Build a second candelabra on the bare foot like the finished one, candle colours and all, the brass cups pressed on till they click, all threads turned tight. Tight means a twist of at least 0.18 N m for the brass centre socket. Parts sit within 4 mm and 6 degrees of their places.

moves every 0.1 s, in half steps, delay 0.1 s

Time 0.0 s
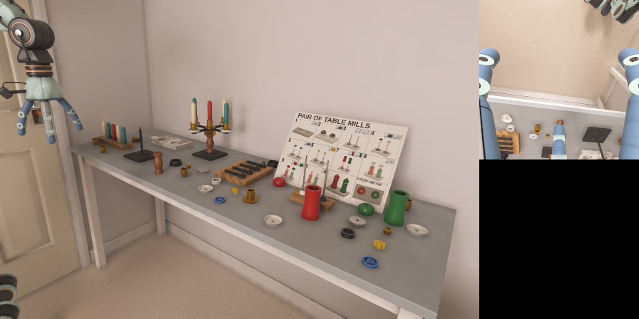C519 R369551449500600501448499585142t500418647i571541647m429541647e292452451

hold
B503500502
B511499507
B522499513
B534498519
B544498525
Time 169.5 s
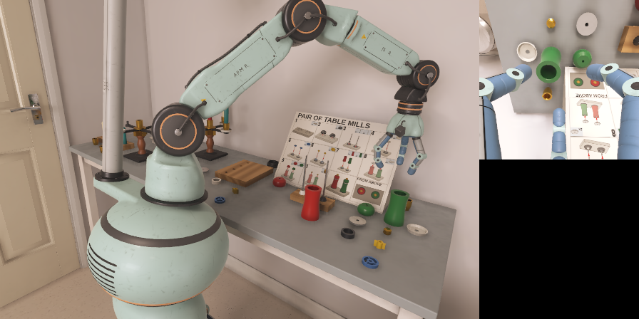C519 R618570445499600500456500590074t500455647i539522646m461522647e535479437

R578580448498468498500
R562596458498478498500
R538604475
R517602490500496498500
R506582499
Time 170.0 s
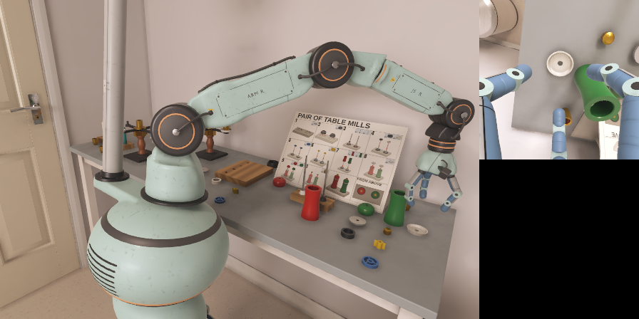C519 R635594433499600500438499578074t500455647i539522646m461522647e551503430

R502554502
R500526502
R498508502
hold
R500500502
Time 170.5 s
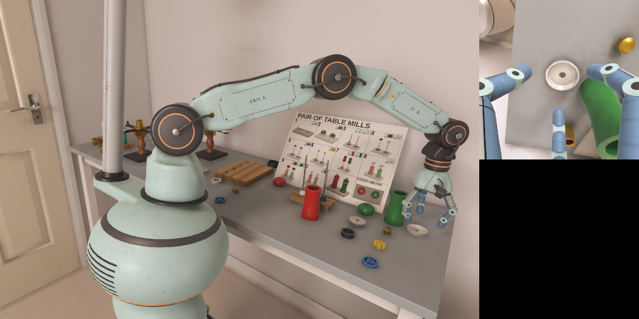C519 R635604433500600500437500578074t500455647i539522646m461522647e554510430

R502502500t500501500i499499500m502499500
R504514501i499500500m501500500
R504526501
R502538500
R502540500
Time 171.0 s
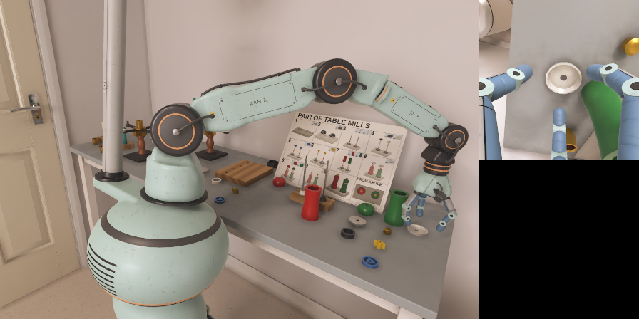C519 R635607434500600500437500578072t500456647i538522646m462522647e555512430

R502532500
R500522500
R500510500
hold
hold
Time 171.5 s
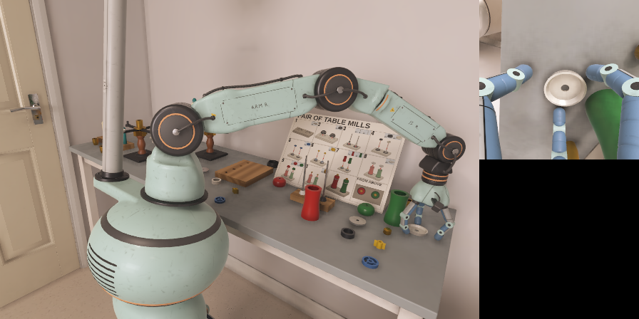C519 R636613434500600500437500578072t500456647i538522646m462522647e556517430

hold
Rt500505500i496497500m504497500
hold
Rt500505500m504497500
R500502500t500505500i496498500m505497500
Rt500506500i496498500
Rt500506500i496498500m505497500
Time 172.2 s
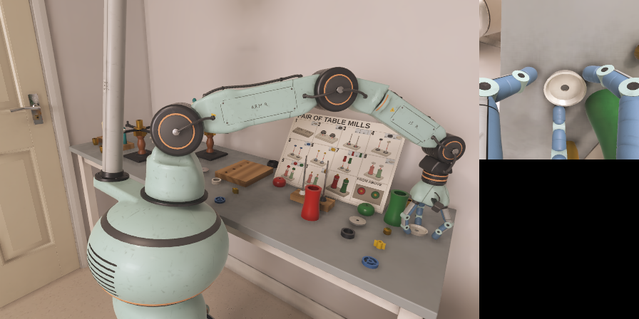C519 R636613434500600500438500578061t500463647i534520647m466519647e556517430

Rt500506500i496498500m505497500
Rt500506500i496498500m505497500
Rt500506500i500501500m501500500
Rt500506500i500501500
Rt500506500
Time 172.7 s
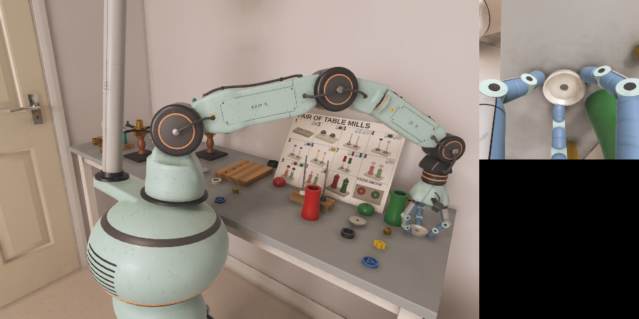C519 R636613434500600500437500578051t500473647i532518647m469517647e556517430

Rt500506500
Rt500502499i496497499m505497499
Rt500504497i491494497m510494497
Rt500507496i487492496m514492495
Rm513493496
Rt500508497i488495497
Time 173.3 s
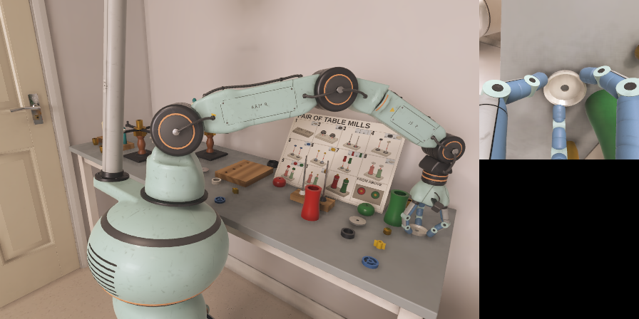C519 R636614434500600500437500578047t500476646i531517646m470517646e556517430

hold
hold
R500482500
R500460500
R500432500500502500500
R500414500
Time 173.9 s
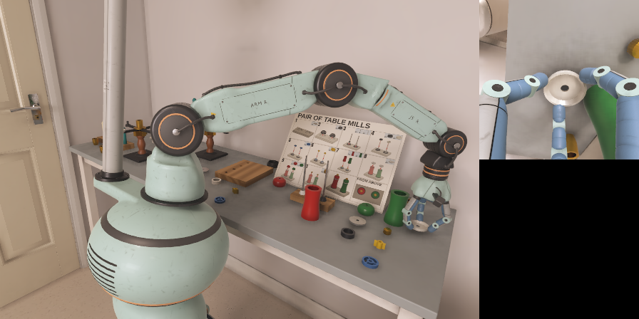C519 R636608434500600500438500578047t500476646i531518646m470517646e555514430

R498404502500504500500
R493398505500508500500
R480394511500512500500
R463394521500518502500
R441404534500522502500
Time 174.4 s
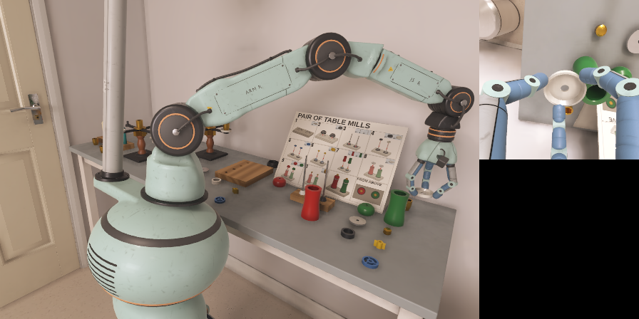C519 R633581435501600500444500583047t500476646i531518646m470517646e549499431

R421414546500526500500
R404434554500526500500
R395452561500526502500i488496497
R389468564500528502500
R386482566502528502500
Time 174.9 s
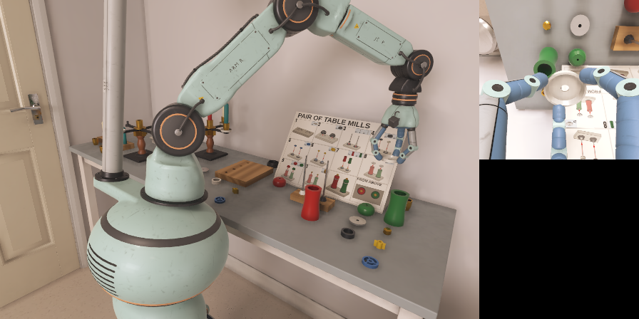C519 R609562449501600500465500594047t500476646i531518646m470517646e530474437

R384492567502528502500
R384496567502528502500
R384498567500528502500
R384500567500528502500
R386502568502528500500
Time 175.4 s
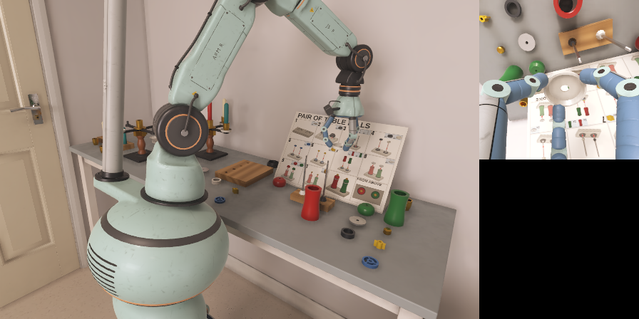C519 R578560467501600500491500600047t500476646i531518646m470517646e507459442

R386502568502528500500
R384502565502528502500
R384502567502528502500
R386504568502526502500m513495496
R386504568502526502500
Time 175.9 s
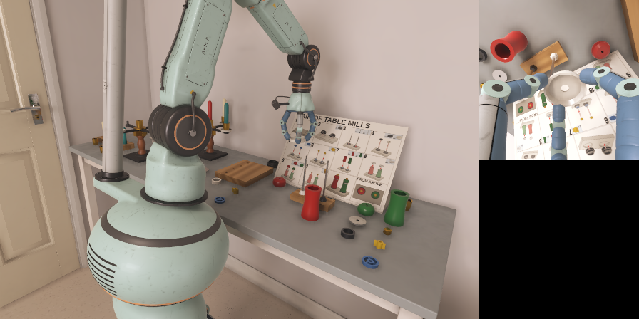C519 R547561485502600500517500599047t500476646i531518646m470517646e489452441

R384506567502528502500
R382506569502528502500
R384506567502528502500
R384508569502528502500
R382508569502528502500
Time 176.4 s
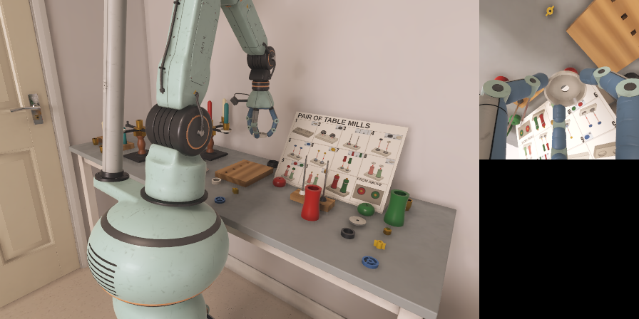C519 R516562502502600500542500591047t500477646i531518646m470517646e480450441

R382508569502528502500
R384508567502528502500
R382508569502528502500
R382508569502528502500
R382510567502528502500
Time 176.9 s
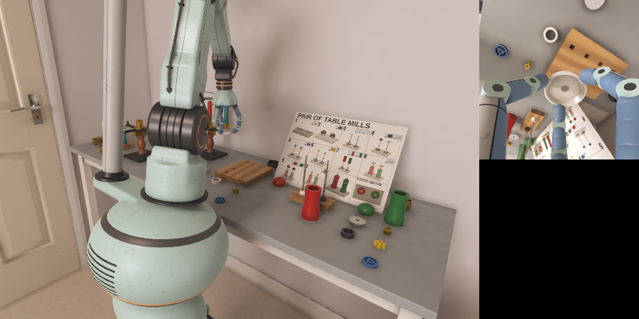C519 R485564520502600499564499577047t500477646i531518646m470517646e477451448

R382510567502528502500
R382510569502528500500
R384510569502526500500
R382510569502528502500t500506498i487496497m513495496
R382510567502528502500
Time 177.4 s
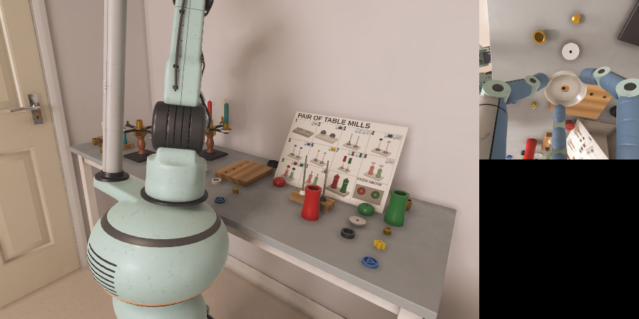C519 R454566537503600499581498558047t500477646i531518646m470517646e469457464

R382510567502526502500
R380512569502524502500
R382512567502520502500
R391510562502514500500
R402508556502510500500
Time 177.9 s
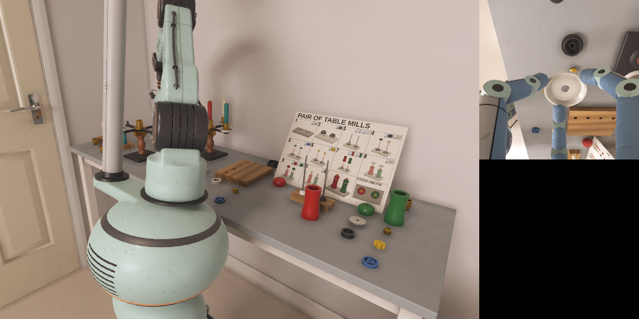C519 R423568555502600499592499539047t500477646i531519646m470517646e454470481

R426508543
R450506528
R476502513
R493500505
R500500500500500502500
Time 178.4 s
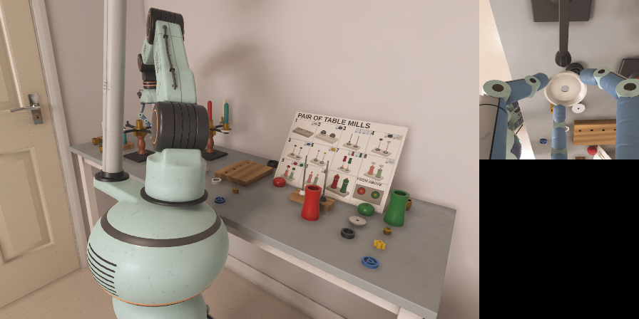C519 R409569563502600499593498536047t500477646i531519646m470517646e444481490

hold
hold
R495502505
R489504509
R482506514
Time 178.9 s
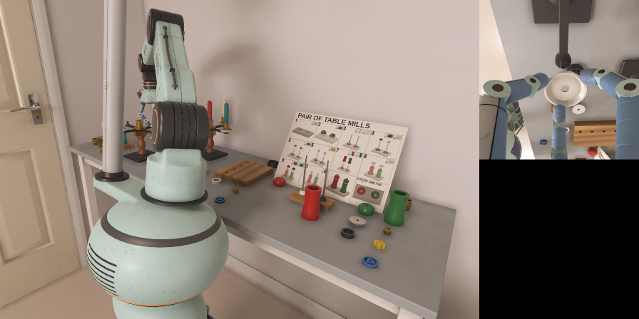C519 R408570564501600499593499536047t500477646i531519646m470517646e444481490

R478506515502500498500
R480508513i488495497m514496496
R487510510
R493512505
R498512502
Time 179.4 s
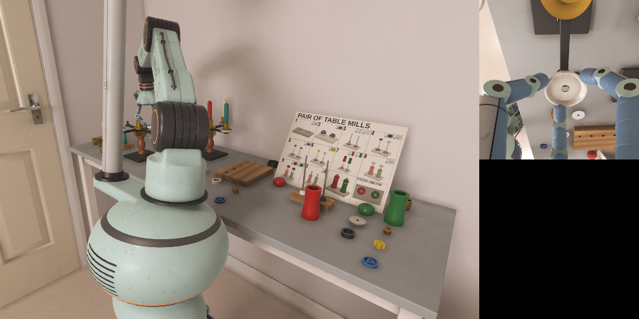C519 R403572567502600500593498536047t500477646i531519646m470518646e440486493

R500512500
R502514500
R502516500
R500516500
R500514500
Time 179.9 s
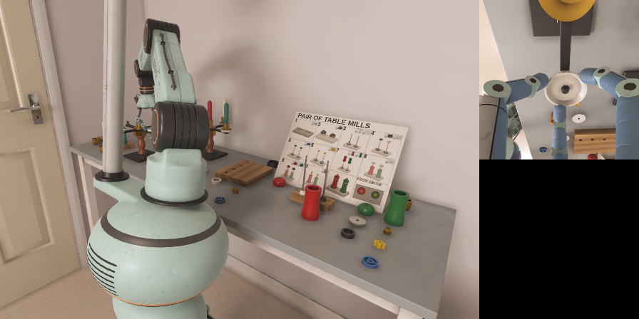C519 R403576567502600500593498536047t500477646i531519646m470518646e440488494

R500510500
R500506500
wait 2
Rt500502499i493498498m507497498
Rt500499500i500500501m501500500
Rt500498500i502501500m498501500
Rt500496500i503502500m497502500
Rt500483500i509505500m491505500
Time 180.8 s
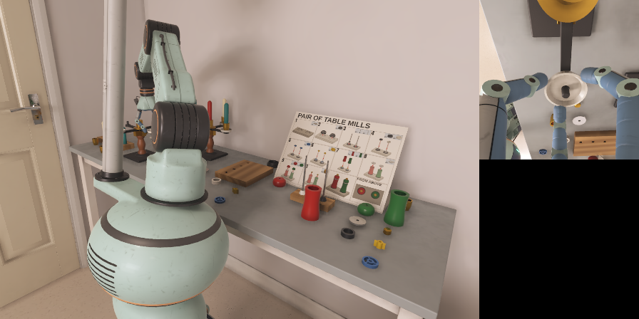C519 R403577567502600500593498536050t500476646i533519647m469519646e439488494

hold
Rt500488500i503502500m496501500
Ri497498500m501499500
Rm502498500
hold
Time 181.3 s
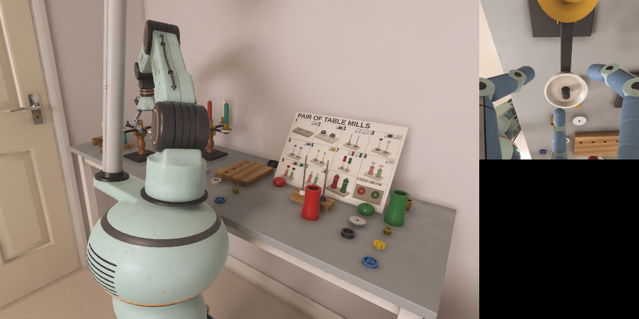C519 R403578567502600500593498536071t500459646i539523647m462522647e439488494

Ri499499500
hold
R500490500
R500470500
R508456497
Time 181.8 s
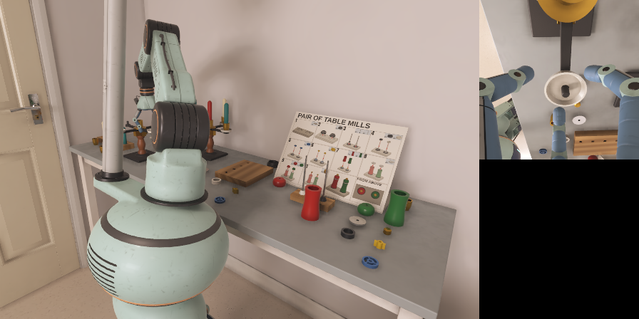C519 R403576567502600500593498536068t500458646i536521647m463521647e440488494

R524454489
R552460475498494500500
R586470457498484500500
R608482448500472500500
R623492444500464500500
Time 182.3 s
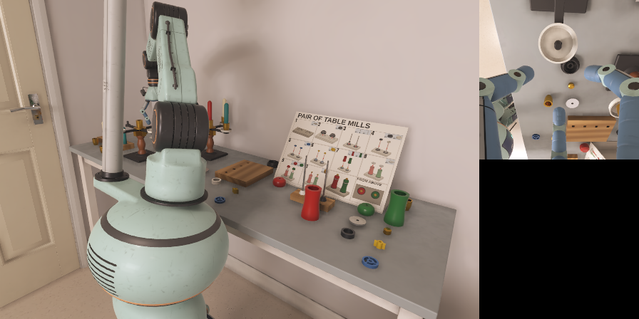C519 R417566561502600500590498543068t500458646i536521647m463521647e447477487

R626502448498460500500
R627512452498460500500
R627520456498460500500
R629524459498458500500
R629526459498458500500
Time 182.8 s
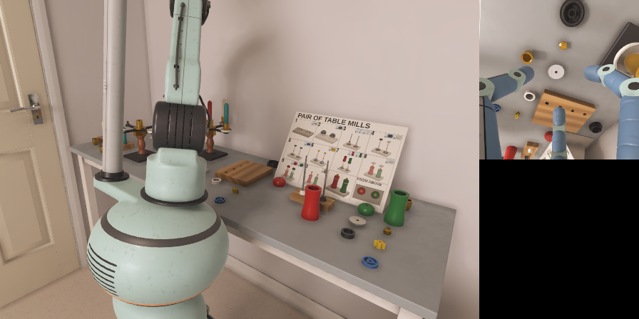C519 R451569547501600501568499573068t500458646i536521647m463521647e465463474

R629528459498458500500
R624528462498460500500
R618526465500466498500
R599522471500474498500
R569514479498486498500
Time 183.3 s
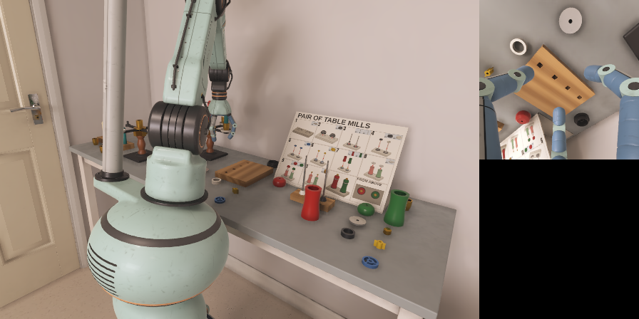C519 R484576537500600501539500592068t500458646i536521647m463521647e478461468

R540508487498494498500
hold
hold
hold
hold
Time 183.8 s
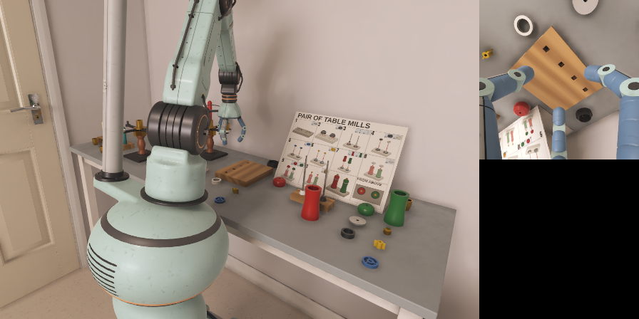C519 R492577534500600500535500594068t500458646i536521647m463521647e481461468

hold
B500496500
B500489500
B500481499
B501474499
R504500499 B501470499
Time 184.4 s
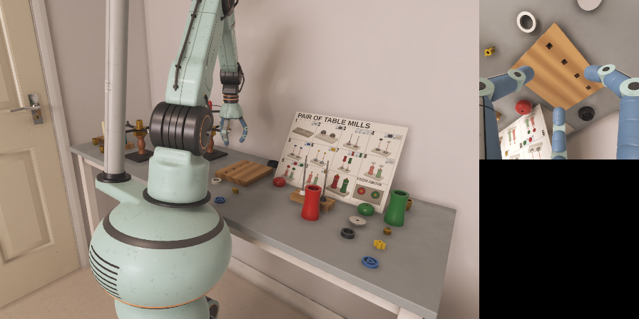C519 R495578532501600500535500594068t500458646i536521647m463521647e484461465

B501469500
B500469499
B500471499
B500477499
B501484500
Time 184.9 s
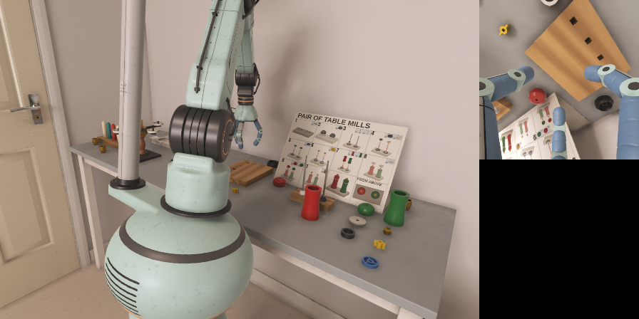C519 R508578521500600500535500594068t500458646i536521647m463521647e497461455

B501491500
hold
hold
hold
hold
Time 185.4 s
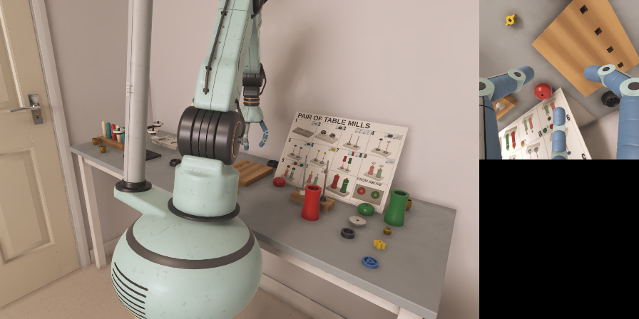C519 R512578519500600500535500594068t500458646i536521647m463521647e501461452

hold
R517494490
R535484476500498500500
R562474460500492500500
R586466445502486500500
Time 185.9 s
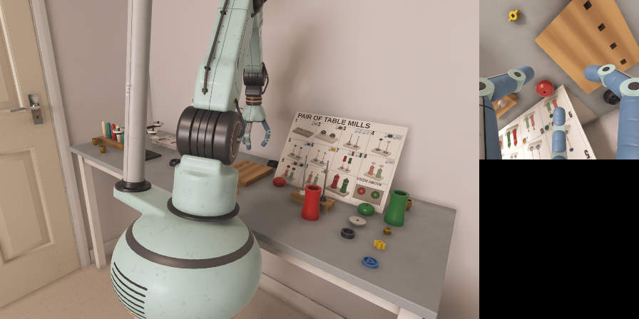C519 R516576517500600500534500594068t500458646i536521647m463521647e502460450

R603460435502478498500
R608462432502472498500
R612464432502468498500
R614466430502466498500
R616468431500468498500
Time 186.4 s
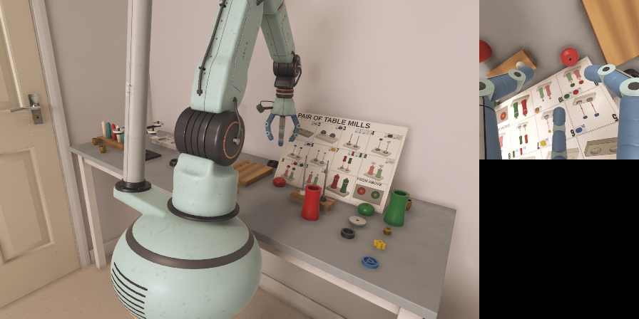C519 R542566500500600503513497599068t500458646i536521647m463521647e507454436

R616472431500468498500
R618478431502466500500
R620482431502466500500
R622488432502468500500
R622496434502468500500
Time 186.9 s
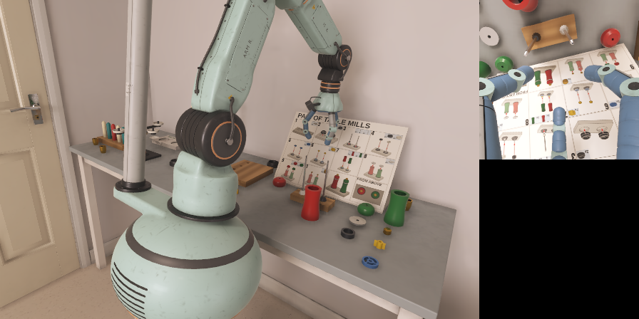C519 R573559481498600506482494598068t500458646i536521647m463521647e515455431

R620504435502468500500
R624512436500466500500
R623522440502466500500
R621532443502468500500
R620540449502468500500
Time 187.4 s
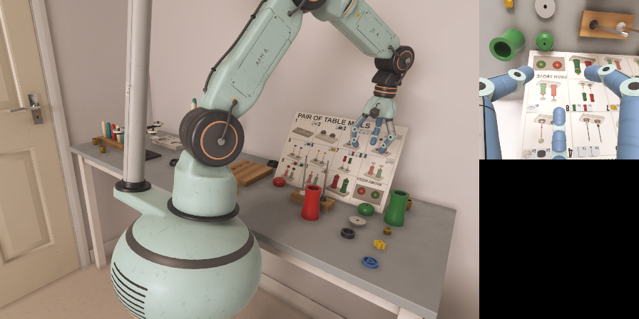C519 R606561464494600508453490588068t500458646i536521647m463521647e535465431

R621548456502468500500
R617560469502468500500
R605568488502470500500
R579574517502474500500
R549576543500478500500
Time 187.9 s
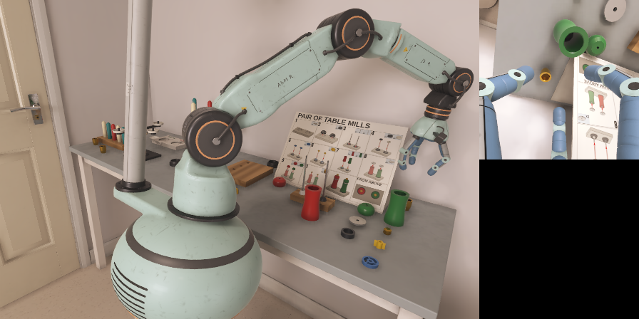C519 R637574454490599508430487570068t500458646i536521647m463521647e561490429

R524582564500482500500
R511588568500488500500
R506576549502494498500
R503552527
R501526510
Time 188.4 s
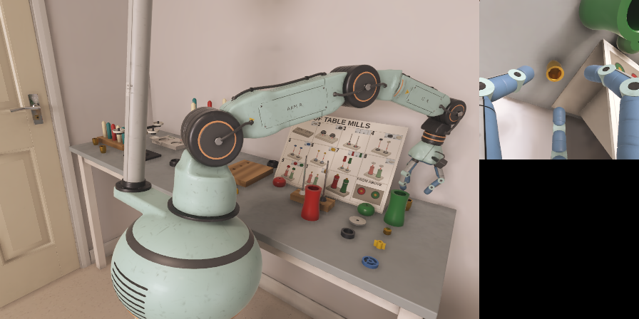C519 R644595467488599506421486559068t500458646i536521647m463521647e571516436

hold
R502500500
hold
hold
R500514502t500505501i495497500m505497500
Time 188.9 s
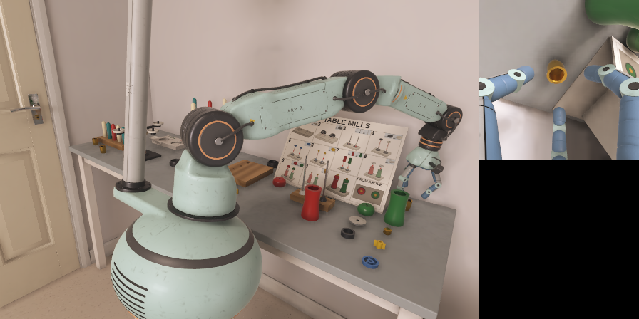C519 R644598468488599507421486559068t500458646i536521647m463521647e571518437

R500530502t500511501i489494500m510494500
R500540502t500505500i496498500m504498500
R500542502t500506498i491495498m509495498
R500534500t500504500i496498500m504498500
R500522500t500508498i491495497m509495497
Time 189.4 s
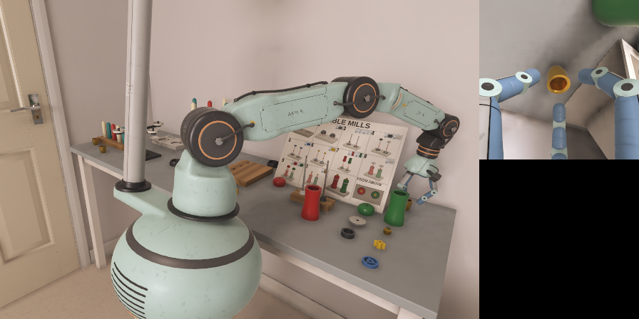C519 R644606469488599507421486559052t500466646i529517646m471517646e572522437

R500510500t500515495i483490492m517490493
R500502500498498500500t500502499i496498499m503498499
R500500500t500495502i506504503m494503503
R500500500500500500500t500492504i510506505m491506505
Rt500496502m494504503
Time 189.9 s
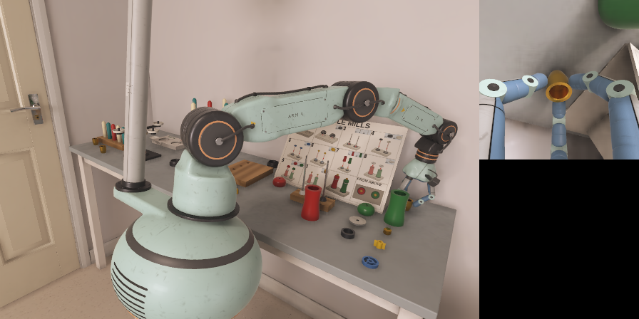C519 R644609469488599506420487559034t500474645i521512644m479512644e572524438

Rt500503501i497498501m503498501
Rt500505500
Rt500505500i494496499m506497499
Rt500506499i494497499m506497499
Rt500505500i494497500m505497500
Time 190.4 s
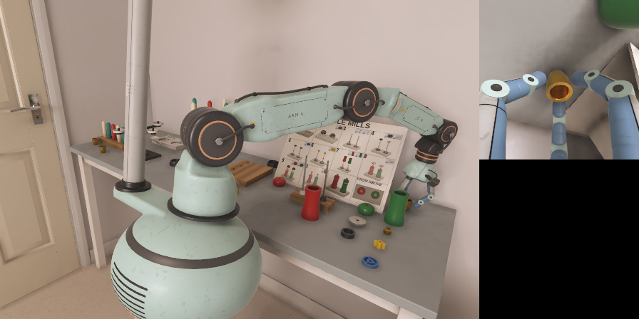C519 R644609469488599507420487559035t500474647i522513647m478513647e572524437

Rt500505500i495497500m504497500
Rt500499500i500500499m502499500
Rt500512494i484491491m516491491
Rt500526485i468482477m531482477
Rt500530482i465480472m534480472
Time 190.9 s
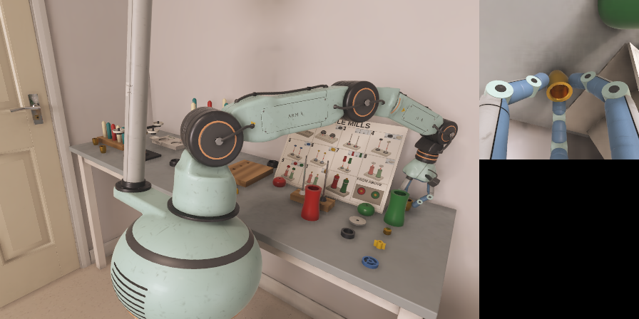C519 R644609469488599507420487559026t500478646i518510646m483510647e572524437

R500490500t500525486i469482478m530483478
R501474496
R500448488
R497420473
R493402461t500528484i466481474m533481474
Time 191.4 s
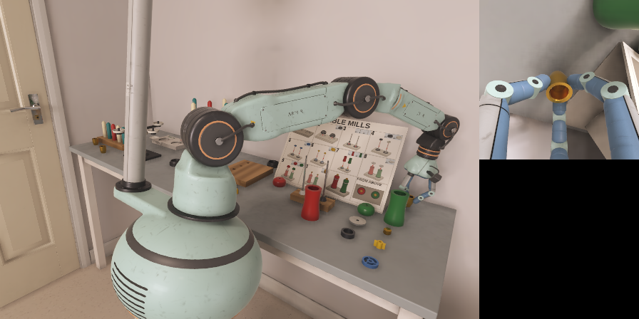C519 R644604468488599507421487559023t500480645i517509646m484510645e572520437

R486394454t500531481i463479469m536479470
R465398459500502502500t500533478i460477464m538477465
R437408475t500533478
R410422492
R392434508
